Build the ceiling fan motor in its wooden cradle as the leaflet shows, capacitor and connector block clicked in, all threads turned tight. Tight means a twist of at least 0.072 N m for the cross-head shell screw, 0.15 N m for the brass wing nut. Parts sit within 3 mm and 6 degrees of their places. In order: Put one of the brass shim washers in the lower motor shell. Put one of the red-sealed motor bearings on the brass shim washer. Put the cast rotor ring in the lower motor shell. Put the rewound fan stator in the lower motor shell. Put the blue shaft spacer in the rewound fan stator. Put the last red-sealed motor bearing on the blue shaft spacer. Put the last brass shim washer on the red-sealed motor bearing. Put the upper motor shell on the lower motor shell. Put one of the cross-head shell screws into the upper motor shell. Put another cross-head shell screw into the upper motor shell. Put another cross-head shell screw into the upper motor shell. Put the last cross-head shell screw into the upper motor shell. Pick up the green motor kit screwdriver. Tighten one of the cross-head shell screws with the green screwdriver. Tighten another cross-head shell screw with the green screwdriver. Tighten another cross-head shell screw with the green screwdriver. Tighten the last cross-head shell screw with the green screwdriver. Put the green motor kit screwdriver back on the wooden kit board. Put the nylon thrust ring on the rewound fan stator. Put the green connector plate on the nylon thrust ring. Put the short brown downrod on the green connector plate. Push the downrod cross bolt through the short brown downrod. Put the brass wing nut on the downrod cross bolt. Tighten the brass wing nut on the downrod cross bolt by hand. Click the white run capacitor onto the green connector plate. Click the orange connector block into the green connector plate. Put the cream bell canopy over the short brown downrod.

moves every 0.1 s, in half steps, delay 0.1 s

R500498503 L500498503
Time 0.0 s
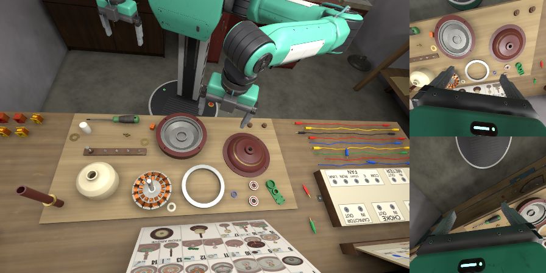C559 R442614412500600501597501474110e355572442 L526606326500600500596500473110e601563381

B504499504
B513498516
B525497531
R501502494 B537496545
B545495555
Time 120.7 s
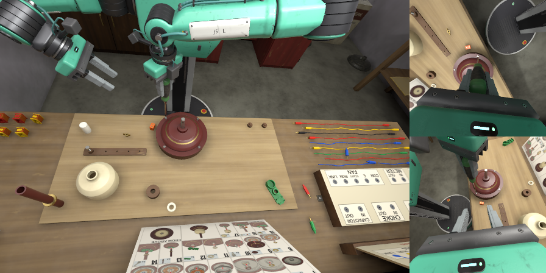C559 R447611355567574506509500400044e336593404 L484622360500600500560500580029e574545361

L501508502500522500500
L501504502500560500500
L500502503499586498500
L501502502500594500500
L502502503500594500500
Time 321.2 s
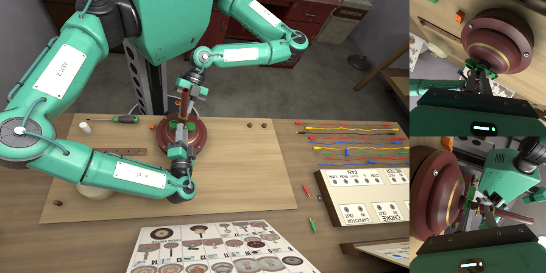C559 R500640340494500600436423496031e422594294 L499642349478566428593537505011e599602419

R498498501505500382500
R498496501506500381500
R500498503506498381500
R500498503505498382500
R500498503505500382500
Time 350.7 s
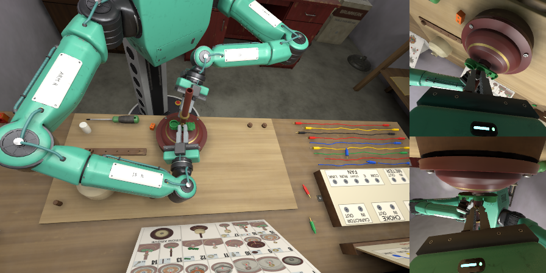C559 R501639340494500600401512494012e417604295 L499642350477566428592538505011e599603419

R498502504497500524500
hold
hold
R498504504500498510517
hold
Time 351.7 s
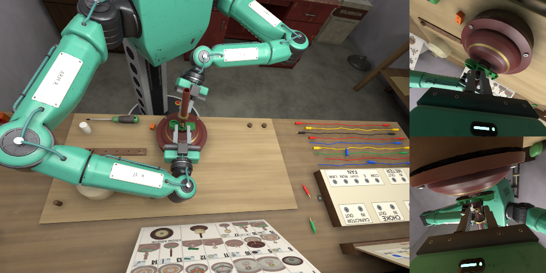C559 R500640340494500600400497494031e418603295 L499642350478566428593537505023e599602419

R502488474503500427500 L513470535501498502500
R500476476506500393500e495516503 L534462555507494500500
R500464476506500383500e495516503 L561466562516490498500
R502454474505498382500 L583474562522486499500
R502448474505498382500 L596480560526484502500e555448588
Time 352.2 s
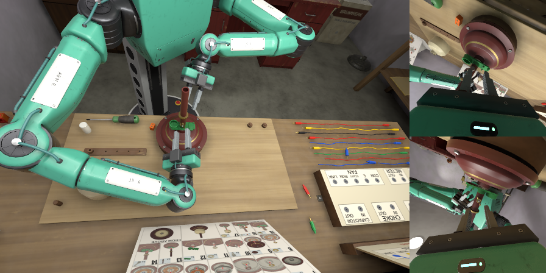C559 R501634332494500600428569495031e416607296 L509635361482572433592536513026e608593430

R502444482506500383500 L599486557527484500500
R500442493506500383500 L601486556526484499500
R498446501506498381500 L601486556526484499500
R500450503506498381500e501518504 L602486555526484499500e531466603
R502460503507498382500e503520505 L602488555527484500500e523470602
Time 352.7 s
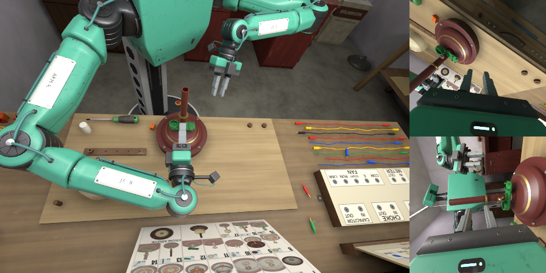C559 R501620328494501600529596501031e414611298 L535631375490586449589530535026e619583457

R501470504507498382500 L602488555527484500500e516478596
R500484503504498409500 L601490553526484499500e512484590
R500492503502500454500 L602490555526484499500
R500498503 L601488553526484499500
L602488555526484499500
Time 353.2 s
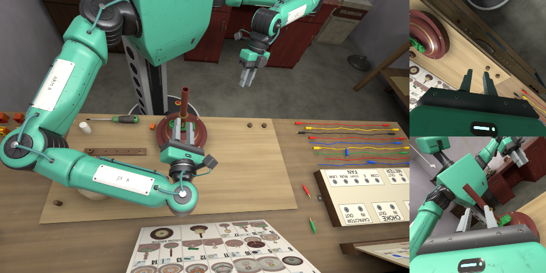C559 R501615328494501600587550505031e414616299 L563629390496595471582520553026e622578481

L601490553526484499500
L600494555526484499500e495492552
L593496552525484497500
L584498546522486497500
L560506533516490498500
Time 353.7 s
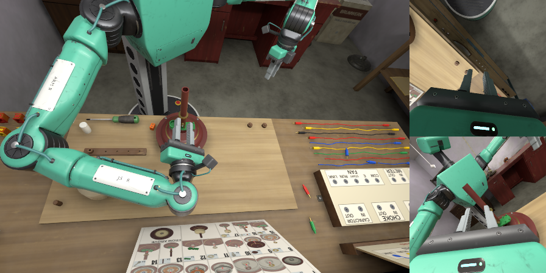C559 R501615328494500600586550505031e414616299 L589627404499600493574505567026e620577496

L535510522512494499500
L515508511506496498500
L505504504
hold
hold
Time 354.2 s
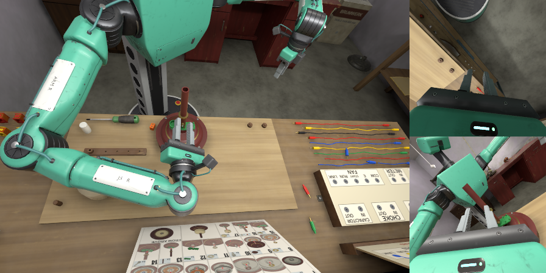C559 R501615328494500600586550505031e414616299 L596629407500600500571500571026e620578497

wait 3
R497498500 L497498500
hold
L497498500
hold
hold
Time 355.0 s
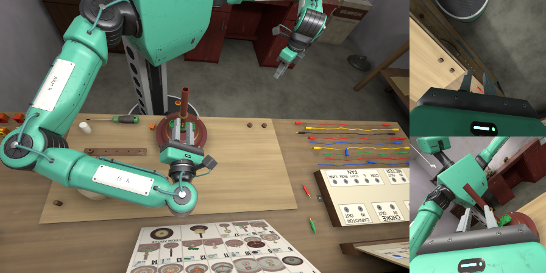C559 R501615328494500600586550505031e414616299 L596629407500600500571500571026e620578497

B500500499
B499502494
B497506483
B494511470
B492515457
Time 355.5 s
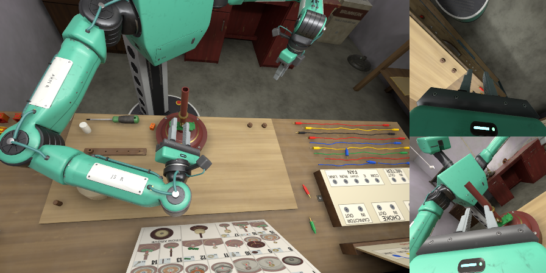C559 R496615329499500600586551501031e407616304 L595629403500600500574500567026e623578492

R499498506 B490518448
B489521439
B487524431
B487526427
R500498503 B487527425
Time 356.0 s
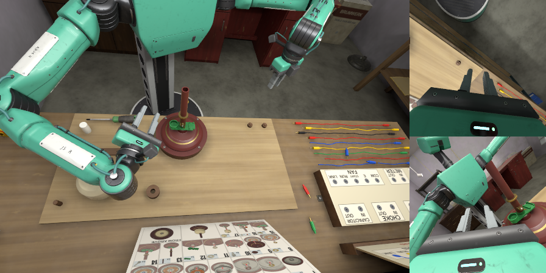C559 R471615338522500598584550481031e379616334 L585629387500600500588500548026e633578466

B487527423
B487526425
B487525429
B488522435
B490519443
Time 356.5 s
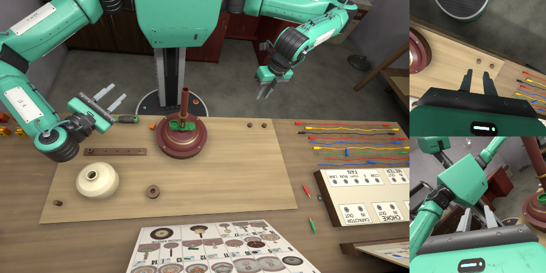C559 R447615355548500588576551458031e357616376 L569629371500600500597500522026e637578434

B492517452
B493513464
B495508475
B497504487
hold
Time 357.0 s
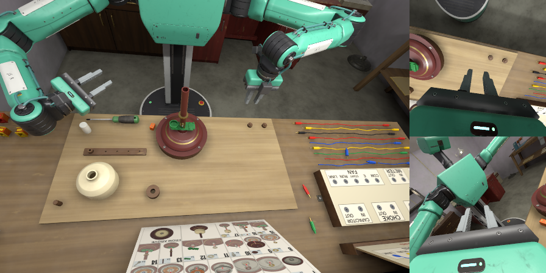C559 R437615365558501581570551449031e351616397 L561629366500600500599500510026e636578420

hold
hold
hold
hold
R477522492484512509511
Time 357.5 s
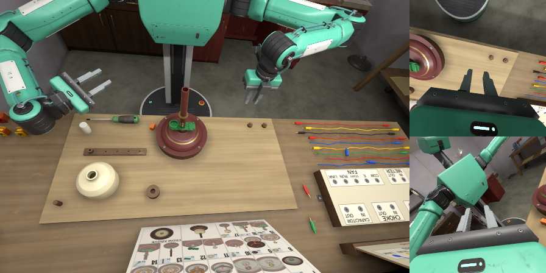C559 R437615365558500581570550450031e351616397 L561629366500600500599500510026e636578420

R455548481468526517500
R437562473460534523500
R428568470457538526500
R424570465454538528500
R422572462452538529500
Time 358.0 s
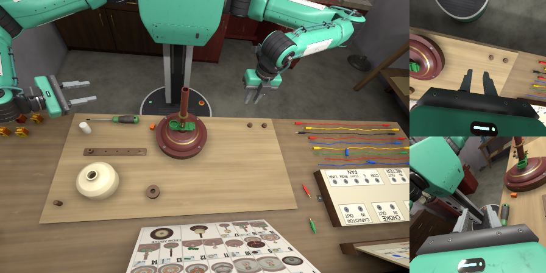C559 R421632357575539553540537416042e339608412 L561629366500600500599500510026e636578420

R425570463452538526500
R426570461454540525500
R438562468460534523500
R454552473468526520500
R478536483478518513500
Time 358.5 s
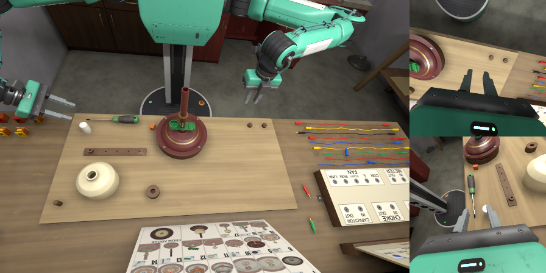C559 R403650347573568508505506400042e330599430 L561629366500600500599500510026e636578420

R497524492486512508500
R502510499493506505500
R503502500
hold
R501498502
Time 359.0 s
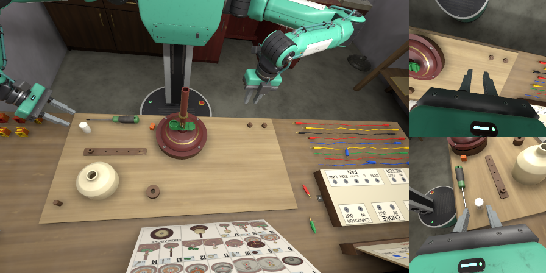C559 R403653345571571499499500400042e330598432 L561629366500600500599500510026e636578420

hold
hold
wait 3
R518516497
R535532495
R539538497
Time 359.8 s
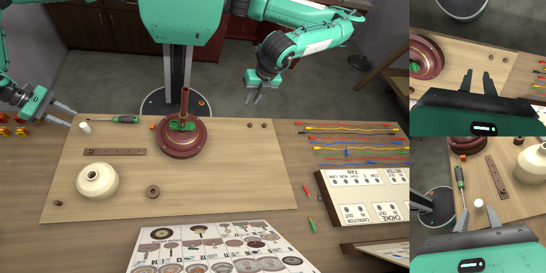C559 R406657345571571500500500400042e331600430 L561629366500600500599500510026e636578420

R534532500
R524522503
R516514501
R508506501
hold
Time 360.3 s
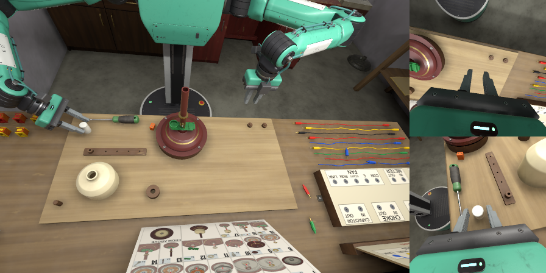C559 R412663345571571500499500400042e332604427 L561629366500600500599500510026e636578420

R501498502
R501498502500500500460
R501498502500500500460
R501498502500500500468
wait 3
R514470502
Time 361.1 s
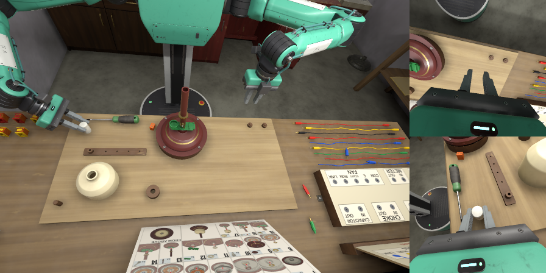C559 R412663345571570500499500400024e332604427 L561629366500600500599500510026e636578420

R531444503e502488489
R560436502498498501500
R589440501
R603450501500498500500
R608454500500496497500
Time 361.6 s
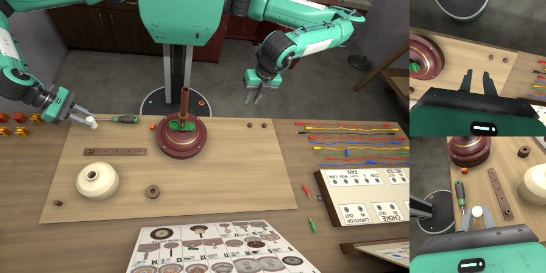C559 R427650345570571500500500400024e335605419 L561629366500600500599500510026e636578420

R606458501
R609460502500498500500
R609462502500498500500e548510422
R610462500e554510420
R610462500499498498500e561510420
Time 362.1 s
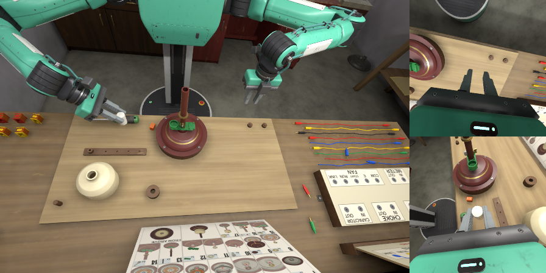C559 R456639344571571502503500400024e346609400 L561629366500600500599500510026e636578420

R609466502499496498500
R599472501
R582482501500498500500
R556494502
R528502502
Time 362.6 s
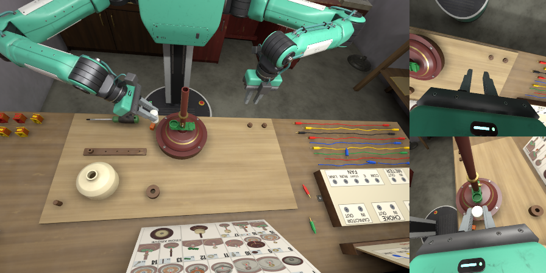C559 R482633345571571504506500400024e362611384 L561629366500600500599500510026e636578420

R510504500
R503502500
hold
hold
hold
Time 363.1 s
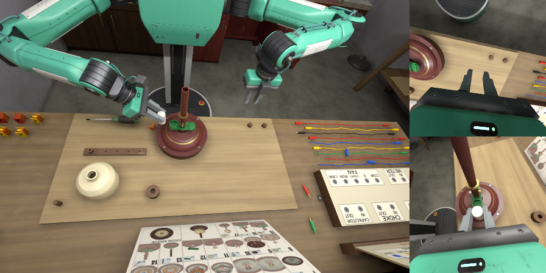C559 R484634344571571504506500400024e363612383 L561629366500600500599500510026e636578420

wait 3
R521502505500498500500
R540506508
R546508507498498501500
R541508506
R525510504499498498500
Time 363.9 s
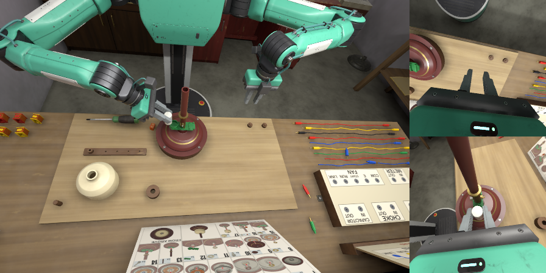C559 R492635345570571505507500400024e369613378 L561629366500600500599500510026e636578420

R510512503
R501512502
R498510501
R498506501
hold
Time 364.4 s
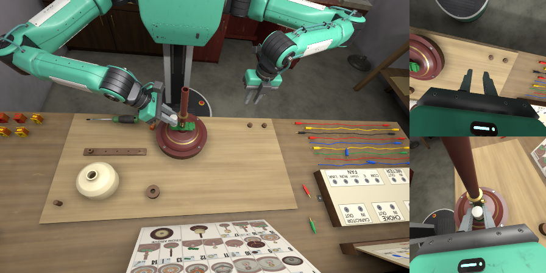C559 R495639346571570505508500400024e370615378 L561629366500600500599500510026e636578420

R498498501
hold
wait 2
R498498501
hold
hold
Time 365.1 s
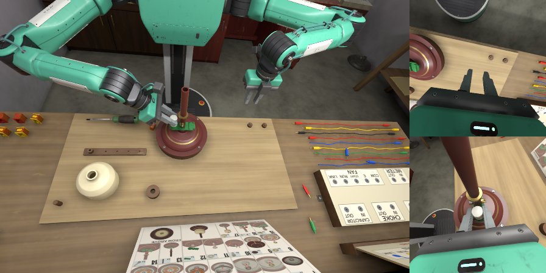C559 R495639345571570505508500400024e370615378 L561629366500600500599500510026e636578420

R497502502500500497500
R494508502501500494500
R494510502500500490500
R494512502500500486500
R494518502500500490500
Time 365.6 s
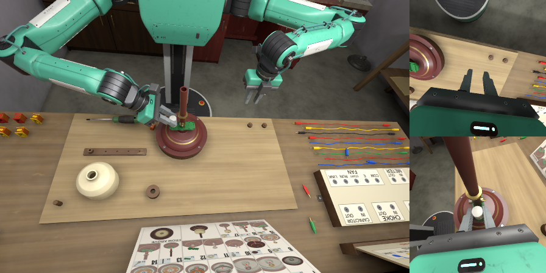C559 R494640345577564505508499400024e368618381 L561629366500600500599500510026e636578420

R494524502501500494500
R496530501
R496532501501500502500
R496534501
hold
